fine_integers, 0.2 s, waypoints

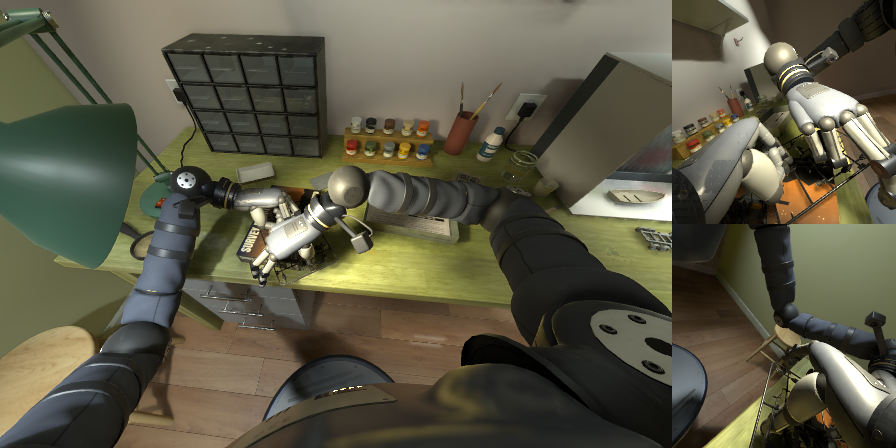R 354 21 40, -7 21 -98, -11 97 22, 93, tips 15 -9 124, 24 99 125, 6 99 125, -10 40 66, -21 39 60. L 444 -7 58, -41 -42 -81, -6 90 -43, 0, tips 21 -44 80, 17 -47 124, 6 -43 74, -10 -40 66, -22 -39 60. Camera 123 -20 468, 60 -17 -78, -27 -96 0
35418,2076,3967,1845,-30599,-3291,9278,1477,-884,12387,2358,9913,12534,643,9875,12515,-983,3988,6600,-2148,3882,5976,44405,-669,5774,-519,-26466,6226,0,2083,-4437,8013,1748,-4674,12418,638,-4338,7422,-966,-4033,6606,-2248,-3919,6011

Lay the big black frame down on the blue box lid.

35373,2090,4564,1863,-30599,-3288,9232,1577,-881,12388,2351,9907,12537,637,9920,12513,-987,3980,6601,-2127,3880,5975,44402,-673,5780,-520,-26466,6226,0,2077,-4447,8013,1724,-4665,12426,599,-4349,7383,-985,-3962,6664,-2248,-3926,6012
